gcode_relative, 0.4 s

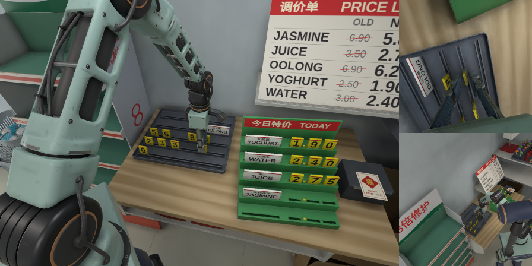R 446 273 57, 0 1 -100, -72 -70 -1, 25. Base. Camera 155 -230 658, 36 64 -68, 85 -53 -5

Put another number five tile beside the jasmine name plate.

G91 G1 X0.4 Y-0.2 Z-2.7 A0.0 B0.0 C0.0 S0.0
